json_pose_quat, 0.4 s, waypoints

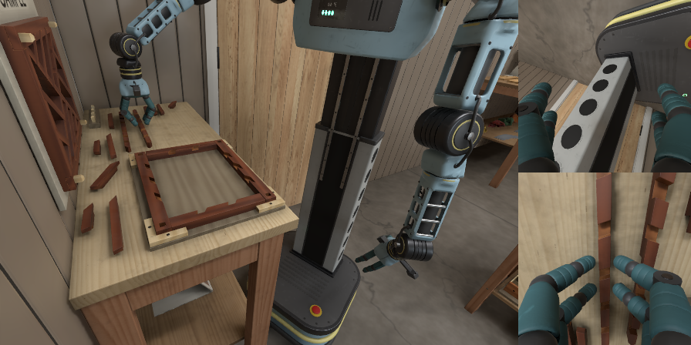R 342 -554 903, 0 0 -100, 92 -39 0, 19, tips 19 -17 131, 19 18 131, -19 17 131, -19 -17 131. L 26 232 562, -51 -32 -80, 84 -37 -39, 112, tips 19 66 131, 19 -66 131, -19 -66 131, -19 66 131. Base. Camera 760 237 1220, -70 -49 -52, -60 80 6
{"right": {"position": [0.342, -0.554, 0.903], "rotation": [0.001, 0.834, 0.552, 0.000], "gripper": 0.019, "thumb": [0.019, -0.017, 0.131], "index": [0.019, 0.018, 0.131], "middle": [-0.019, 0.017, 0.131], "ring": [-0.019, -0.017, 0.131]}, "left": {"position": [0.026, 0.232, 0.562], "rotation": [0.024, -0.765, -0.561, 0.314], "gripper": 0.112, "thumb": [0.019, 0.066, 0.131], "index": [0.019, -0.066, 0.131], "middle": [-0.019, -0.066, 0.131], "ring": [-0.019, 0.066, 0.131]}, "base": [0.000, 0.000, 0.000]}

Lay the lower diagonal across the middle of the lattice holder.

{"right": {"position": [0.342, -0.553, 0.889], "rotation": [-0.001, 0.834, 0.552, 0.002], "gripper": 0.009, "thumb": [0.019, -0.012, 0.131], "index": [0.019, 0.013, 0.131], "middle": [-0.019, 0.011, 0.131], "ring": [-0.019, -0.011, 0.131]}}
